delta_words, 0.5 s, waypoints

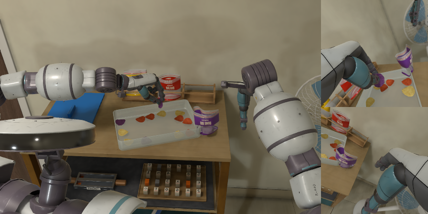R 272 720 965, 0 100 0, 18 0 98, 119, tips 21 -14 152, 30 130 154, 6 130 155. L -35 777 1158, 47 88 11, -74 46 -49, 0, tips 22 -48 153, 25 -67 155, 9 -55 82. Camera 947, -2 58 82, 100 4 0

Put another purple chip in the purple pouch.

R up 1t500500500m500500500 L right 60 up 27 near 26 tipnear 4 ccw 31 tipright 16t501496499i500503499m500500500
